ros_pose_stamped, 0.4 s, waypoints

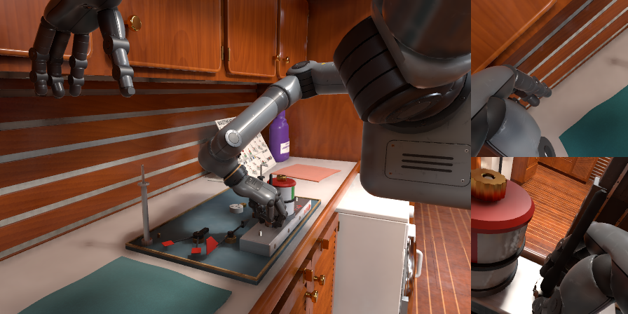R 383 -121 63, -4 -31 -95, -100 -4 5, 24, tips 17 27 123, 25 68 124, 6 67 124, -13 40 60. L 430 336 396, 0 0 -100, -100 0 0, 96, tips 17 13 122, 29 -106 123, 6 -107 125, -18 -107 121. Base. Camera 48 630 390, 49 -85 -20, -87 -50 -1
right_pose: {position: {x: 0.3829, y: -0.1210, z: 0.0627}, orientation: {x: 0.713, y: -0.683, z: 0.095, w: 0.126}}
right_gripper: {position: 0.0240}
right_thumb: {thumb_x: 0.0166, thumb_y: 0.0270, thumb_z: 0.1235}
right_index: {index_x: 0.0254, index_y: 0.0676, index_z: 0.1242}
right_middle: {middle_x: 0.0056, middle_y: 0.0674, middle_z: 0.1239}
right_ring: {ring_x: -0.0133, ring_y: 0.0404, ring_z: 0.0599}
left_pose: {position: {x: 0.4295, y: 0.3363, z: 0.3960}, orientation: {x: 0.707, y: -0.707, z: 0.003, w: 0.000}}
left_gripper: {position: 0.0960}
left_thumb: {thumb_x: 0.0169, thumb_y: 0.0126, thumb_z: 0.1220}
left_index: {index_x: 0.0291, index_y: -0.1060, index_z: 0.1235}
left_middle: {middle_x: 0.0056, middle_y: -0.1069, middle_z: 0.1246}
left_ring: {ring_x: -0.0180, ring_y: -0.1070, ring_z: 0.1210}
base: {forward: 0.0000, left: 0.0000, turn_left: 0.000}

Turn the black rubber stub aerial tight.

right_pose: {position: {x: 0.3810, y: -0.1227, z: 0.0637}, orientation: {x: 0.946, y: -0.281, z: 0.142, w: 0.071}}
right_gripper: {position: 0.0133}
right_thumb: {thumb_x: 0.0180, thumb_y: 0.0381, thumb_z: 0.1211}
right_index: {index_x: 0.0248, index_y: 0.0625, index_z: 0.1239}
right_middle: {middle_x: 0.0056, middle_y: 0.0633, middle_z: 0.1230}
right_ring: {ring_x: -0.0132, ring_y: 0.0403, ring_z: 0.0652}
left_pose: {position: {x: 0.4282, y: 0.3345, z: 0.3970}, orientation: {x: 0.707, y: -0.707, z: 0.003, w: -0.001}}
base: {forward: -0.0002, left: 0.0000, turn_left: -0.001}
